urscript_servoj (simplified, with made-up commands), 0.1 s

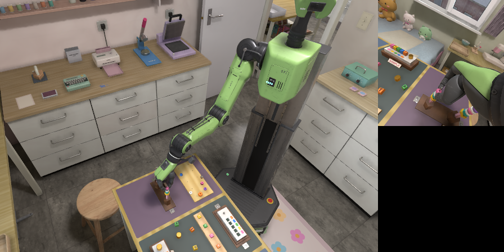R joints 23 4 78 -64 21, 624 -195 920, 6 17 -98, 95 -32 0, 4, tips 15 33 124, 16 59 125, 7 45 64, -10 42 58. Torso joints 832. Base. Camera 1085 235 1925, -58 -42 -70, -62 79 5
servoj([0.4077, 0.0672, 1.3632, -1.1117, 0.3722])
rq_move(245)
set_thumb([0.015, 0.033, 0.124])
set_index([0.016, 0.059, 0.125])
set_middle([0.007, 0.045, 0.064])
set_ring([-0.010, 0.042, 0.058])
set_torso([0.832])
set_base([0.000, 0.000, 0.0000])

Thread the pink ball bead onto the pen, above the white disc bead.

servoj([0.4060, 0.0662, 1.3417, -1.0885, 0.3697])
rq_move(255)
set_thumb([0.016, 0.041, 0.122])
set_index([0.017, 0.052, 0.123])
set_ring([-0.010, 0.041, 0.059])
set_base([0.000, 0.000, 0.0001])
